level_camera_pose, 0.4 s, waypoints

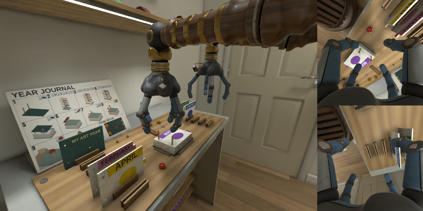R 257 181 751, 0 100 0, 19 0 98, 151, tips 0 -86 179, 85 0 179, 0 85 179, -85 0 179. L 6 216 482, 1 100 0, -68 0 -74, 98, tips 0 64 179, 56 0 179, 0 -54 179, -59 0 180. Base. Camera 1168, 0 30 95, 100 1 0
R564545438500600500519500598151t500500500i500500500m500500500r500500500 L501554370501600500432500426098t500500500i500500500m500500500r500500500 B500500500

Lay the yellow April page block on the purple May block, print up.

R564545438500600500519500598177t500488500i514500500m500514500r486500500 L493553357500600499466500406060t500481500i479500500m500520500r521500500
